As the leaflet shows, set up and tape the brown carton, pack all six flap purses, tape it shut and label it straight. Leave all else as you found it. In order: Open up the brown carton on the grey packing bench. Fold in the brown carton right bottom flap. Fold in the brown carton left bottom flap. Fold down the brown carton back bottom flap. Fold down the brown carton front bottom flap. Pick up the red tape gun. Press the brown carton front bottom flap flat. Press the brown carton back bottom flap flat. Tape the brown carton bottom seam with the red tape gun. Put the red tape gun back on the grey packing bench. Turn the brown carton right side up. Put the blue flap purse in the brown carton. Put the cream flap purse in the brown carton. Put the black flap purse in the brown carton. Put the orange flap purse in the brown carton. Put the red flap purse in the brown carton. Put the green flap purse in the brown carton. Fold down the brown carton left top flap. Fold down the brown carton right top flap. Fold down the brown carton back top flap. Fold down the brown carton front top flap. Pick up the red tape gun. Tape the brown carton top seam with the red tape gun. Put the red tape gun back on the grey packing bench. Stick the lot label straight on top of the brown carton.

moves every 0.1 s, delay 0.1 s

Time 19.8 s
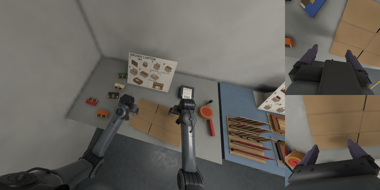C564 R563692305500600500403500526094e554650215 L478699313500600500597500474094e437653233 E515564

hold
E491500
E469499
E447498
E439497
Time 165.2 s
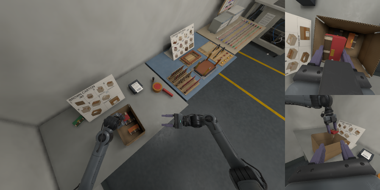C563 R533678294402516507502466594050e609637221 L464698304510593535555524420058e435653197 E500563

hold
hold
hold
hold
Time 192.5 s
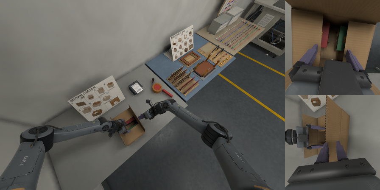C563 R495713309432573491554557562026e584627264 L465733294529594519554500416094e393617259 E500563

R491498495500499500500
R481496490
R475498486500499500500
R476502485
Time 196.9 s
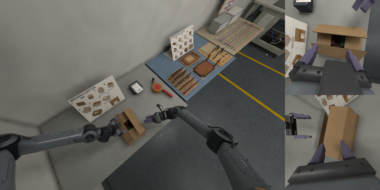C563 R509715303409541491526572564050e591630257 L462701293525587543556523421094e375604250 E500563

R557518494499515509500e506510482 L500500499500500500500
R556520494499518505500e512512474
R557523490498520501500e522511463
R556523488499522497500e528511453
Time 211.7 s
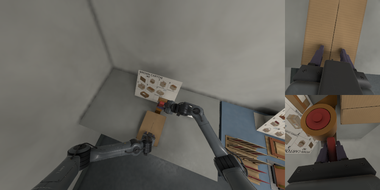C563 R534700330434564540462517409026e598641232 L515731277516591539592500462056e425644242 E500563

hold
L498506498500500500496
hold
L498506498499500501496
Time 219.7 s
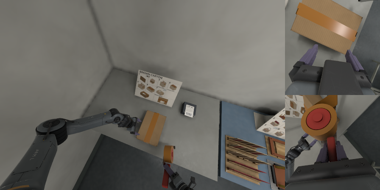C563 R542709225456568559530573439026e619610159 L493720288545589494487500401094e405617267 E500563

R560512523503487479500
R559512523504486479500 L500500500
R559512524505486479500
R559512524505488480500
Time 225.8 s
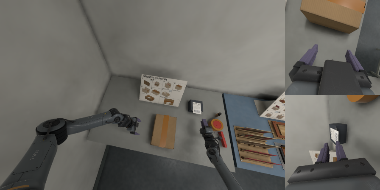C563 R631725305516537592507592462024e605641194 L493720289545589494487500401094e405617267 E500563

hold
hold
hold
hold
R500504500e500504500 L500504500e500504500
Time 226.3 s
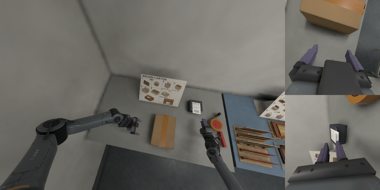C563 R631725305516537592507592462024e605640194 L493720288545589494487500401094e405617267 E500563

R500512500e500512500 L500512500e500512500
R500520500e499519501 L500520499e501520500
R500524500e498522503 L500524500e501522499
R500524500e498522503 L500524500e502522499
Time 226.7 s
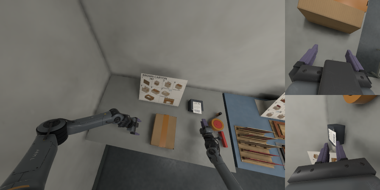C563 R631725305515537592507592462024e605641194 L493721288545589494487500401094e405618266 E500563

R500521500e500520501 L500521500e500520500
R500514500e503518496 L500515500e497517501
R500506500e503510495 Le497509501
hold
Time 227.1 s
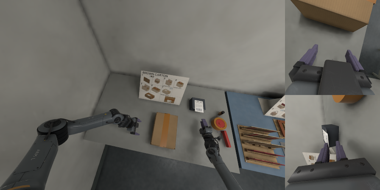C563 R631725305515537592507592462024e605641194 L493721288545589494487500401094e405618266 E500563

hold
hold
hold
R496501525508504506500
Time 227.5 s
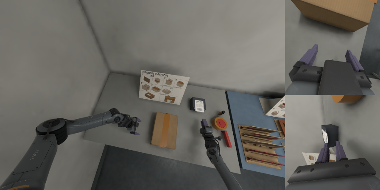C563 R631725305516537592507592462024e605641194 L493720289545589494487500401094e405617267 E500563

R492502546515507511500
R489501537512505508500
R496500512
hold
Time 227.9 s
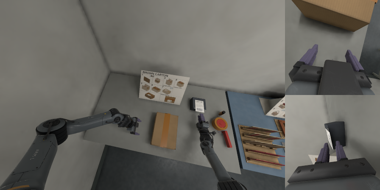C563 R628725319518524595495597476024e596646208 L493720289545589494487500401094e405617266 E500563

hold
R499500501
hold
R501500505
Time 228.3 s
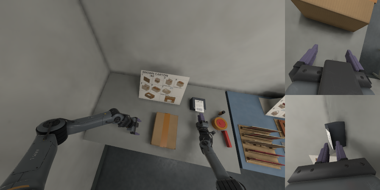C563 R629725318519524595495597476024e596646208 L493720289545589494487500401094e405617267 E500563

R503500516
R504500524
R505500525
R504501518
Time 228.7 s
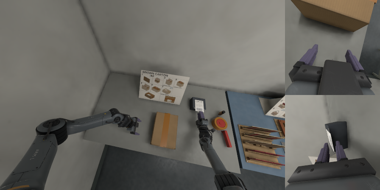C563 R630725324519524595495597476024e595646215 L493720289545589494487500401094e405617267 E500563

hold
R500501501
hold
R500499501500500500476
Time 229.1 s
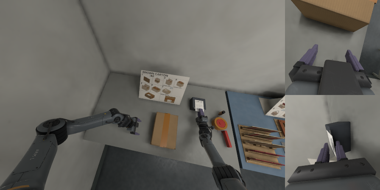C563 R631725329519524595495597476024e594645221 L493720288545589494487500401094e405617267 E500563

hold
hold
hold
hold
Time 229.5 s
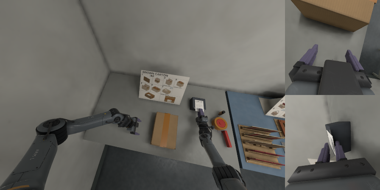C563 R631725329519524595495597476014e595645221 L493720288545589494487500401094e405617267 E500563

hold
R500503499
hold
hold
R499491494 L502497503500499500496
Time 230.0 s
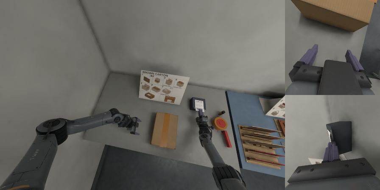C563 R631724329519523595496597477000e595646221 L493720289545589494487500401094e405617267 E500563

R498479489 L505493506
R497471479 L507492506500499499500
R495467476 L506492506500498499500
R486468474499500500500 L506492507500498500496
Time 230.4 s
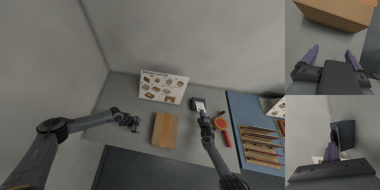C563 R630717324519525595495597476000e600644206 L495718291546589494488500401090e405617268 E500563

R476472474497500501500 L506492507500498500500
R466477475496501501500 L506492508500498499496
R459482478496501501500 L506492508
R453486480496501501500 L505492507500498499496
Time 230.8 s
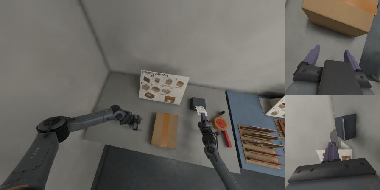C563 R620704313519529594494596471000e604639186 L498714294547588496491500400082e406616269 E500563

R453487482496500501500 L506492507
R451489484496500501500e482501479 L506492507499498499496
R451490485496500500500 L507491508499497499500
R450492486496500501500 L505492508500497500496
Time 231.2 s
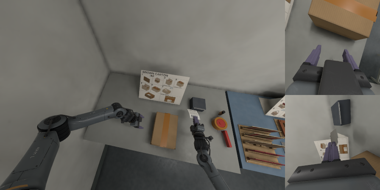C563 R600698304520536591493593465000e598638175 L501711297548588497494500400074e408615270 E500563

R450493486496500501500 L506493507500497500500
R449494488496501501500 L507492507500497499496
R448496488495501501500 L506492508500497499500
R448498489495500501500 L506492508500497499496
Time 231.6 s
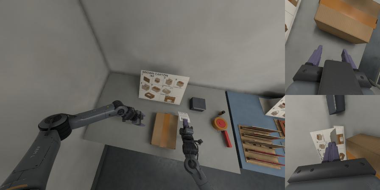C563 R578695298520542589491591459000e588640169 L503707300549587499498499400066e409614271 E500563

R449499489494500502500 L507492508500497499500
R449499488492500502500 L506492508501497500496
R448500487491500502500 L506492508501496500500
R448502486489501503500 L507492507500496499496
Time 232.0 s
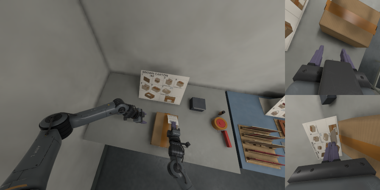C563 R555694293519551584489586450000e573643167 L506704304549587501503500400058e410614272 E500563

R453504486487501503500 L506493506500497499500
R471502491492501502500 L503496505500498500496
R490501497
L501500500500500500496
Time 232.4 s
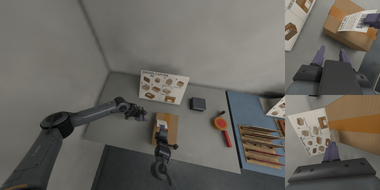C563 R536695287518564575485577438000e557644168 L508701306550587504508500400050e411613273 E500563

hold
L499500500500500500496
hold
R501500500 L501501499500500500496
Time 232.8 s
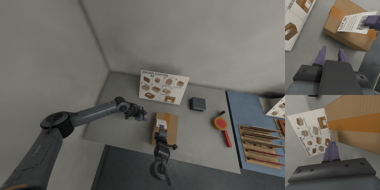C563 R536695287518564575485577438000e556644168 L508701306550587504508500400042e411613273 E500563

R502500500
L500500500500500500496
hold
L500500500500500500496
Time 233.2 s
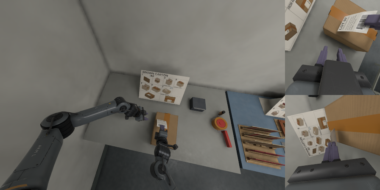C563 R536695287518564575485577438000e557644168 L509701306550587504508500400034e411614273 E500563

L500500500
L500500500500500500496
hold
L500500500500500500496
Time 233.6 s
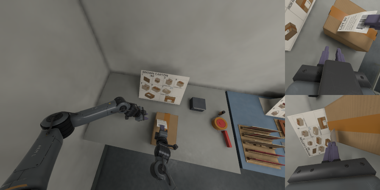C563 R536695287518564575485577438000e557644168 L509701306550587504508500400026e411613273 E500563

hold
L500500500500500500496
R499505501499500500500 L513503497
R499512502 L530507494
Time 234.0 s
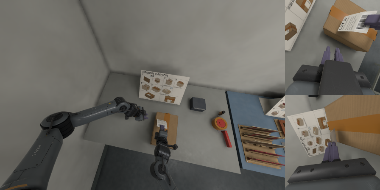C563 R536695287518564575485577438000e557644168 L508701306550587504508500400018e411613273 E500563

R499517496499500500500 L541509491e534508505
R497519487498500501500 L543510491e537507504
R495521483496500501500 L539512491e536509501
R497522486496500501500 L535514490e533510498
